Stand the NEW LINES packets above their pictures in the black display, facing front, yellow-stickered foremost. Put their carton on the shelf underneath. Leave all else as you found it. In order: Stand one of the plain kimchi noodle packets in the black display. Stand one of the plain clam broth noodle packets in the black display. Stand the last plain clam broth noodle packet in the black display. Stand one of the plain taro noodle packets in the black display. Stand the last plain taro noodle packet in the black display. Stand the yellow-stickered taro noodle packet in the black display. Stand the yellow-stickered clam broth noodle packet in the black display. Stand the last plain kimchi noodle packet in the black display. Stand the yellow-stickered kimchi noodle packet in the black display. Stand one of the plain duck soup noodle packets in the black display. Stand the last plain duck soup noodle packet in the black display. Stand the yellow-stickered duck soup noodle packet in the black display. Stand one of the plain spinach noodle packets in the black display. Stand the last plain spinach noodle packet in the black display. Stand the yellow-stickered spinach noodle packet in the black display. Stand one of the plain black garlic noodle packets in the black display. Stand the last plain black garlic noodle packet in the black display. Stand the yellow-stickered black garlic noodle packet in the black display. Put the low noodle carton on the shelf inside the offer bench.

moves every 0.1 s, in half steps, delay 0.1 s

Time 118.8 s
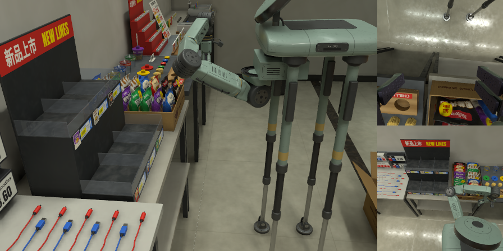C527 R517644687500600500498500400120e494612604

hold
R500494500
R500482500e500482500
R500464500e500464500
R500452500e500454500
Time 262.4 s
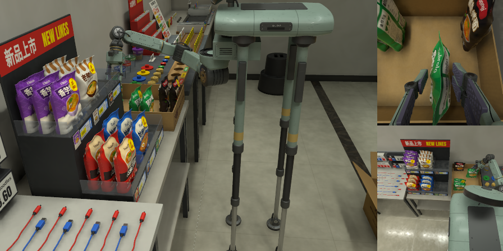C527 R399658685493586450401500513045e487637730

R500506500
hold
hold
R500500500500500498491
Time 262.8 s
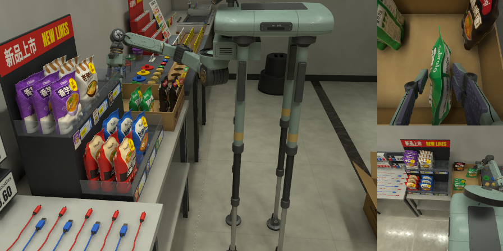C527 R399660685493586450401500513045e487638730

hold
hold
hold
hold
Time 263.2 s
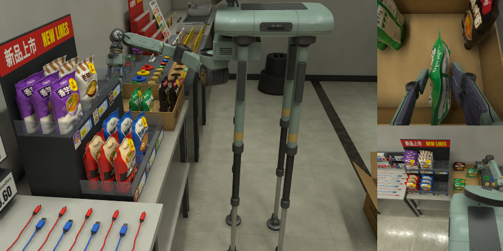C527 R399660685494587450401500513042e487638730

hold
R500496500
R502474498500500500496
R502448496
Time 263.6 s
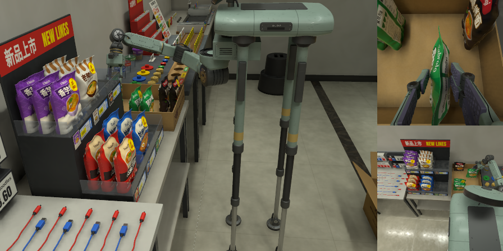C527 R399660685494587450401500513039e487638730

R505422495
R507402489
R516392482500500502500
R524398471
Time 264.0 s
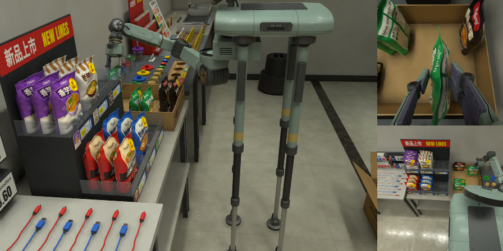C527 R400644684494587450401500513039e485629729

R531402459500500502500e509444493
R540414448e525430495
R552428436500500502500e531436498
R559442427500500502500e528456499
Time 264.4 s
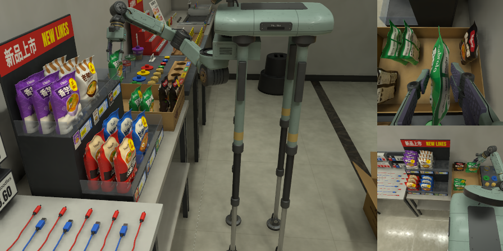C527 R407623675492587451401499513039e487616727

R562454421500500502500
R564462419500500502500
R566468417500498504500e510488499
R568474418e504490497
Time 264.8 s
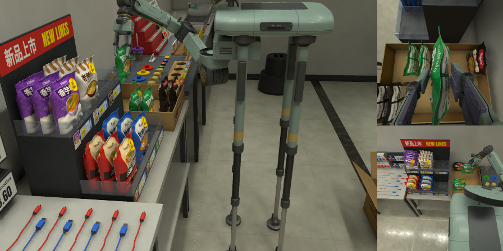C527 R420613658490587452401496513039e492607727

R567482415498500502500
R569488412498500502500
R563496411500500504500
R556502404
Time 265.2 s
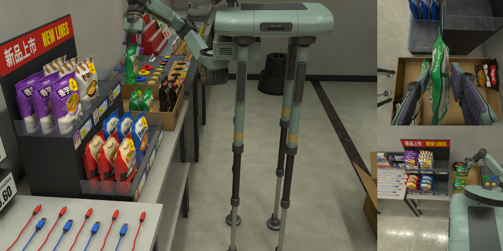C527 R435608640488587452401494513039e494603726

R539508398500498502500e451490474
R523514396500498504500e422504462
R507522392e409508451
R497528393498500504500e408510443
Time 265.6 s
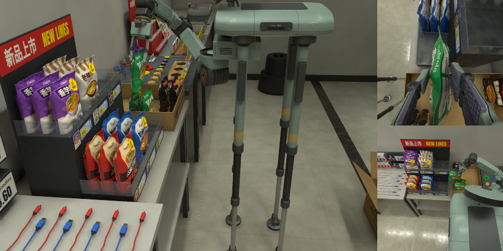C527 R444610618487587452401491512039e485600720

R492542400e418512442
R491554408500500504500e426518443
R490560418e432524445
R491562426e449516454
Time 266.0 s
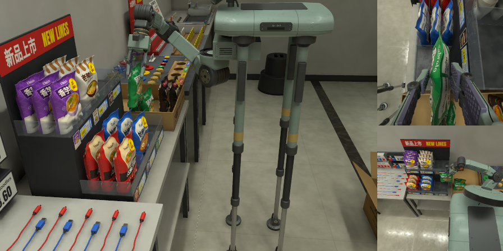C527 R442619596485587452401489512039e467602707

R495552445498500502500e470508468
R496536465
R496518483
hold
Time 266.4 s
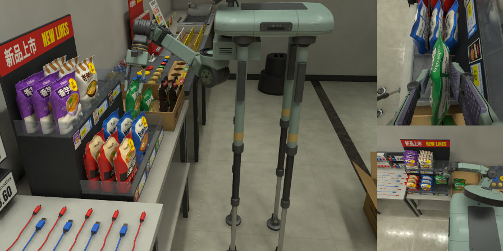C527 R441630583484586452401488512039e458604699

hold
hold
hold
R494524501
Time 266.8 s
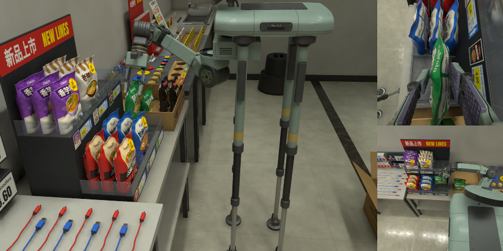C527 R441631583484586452401488512039e458604699

R488550503
R481564504500498502500
R475562503
R469546504500498500500
